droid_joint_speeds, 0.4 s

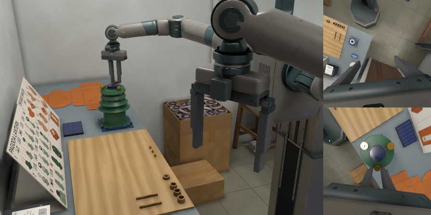R joints 108 75 -115 67 -83 86 -64, 537 -733 230, 0 0 -100, 81 -58 0, 28. L joints 126 72 -100 106 -72 110 -111, 478 477 438, 0 0 -100, -54 84 0, 128. Torso joints 765. Base. Camera 748 1001 770, -24 -90 -38, -96 27 -2

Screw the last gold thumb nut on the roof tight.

[0.00, -0.02, 0.00, -0.03, 0.01, 0.00, -1.85, 0.78, 0.00, 0.00, 0.00, 0.00, 0.00, 0.00, 0.00, 0.00, -0.002, 0.000, 0.000, 0.000]
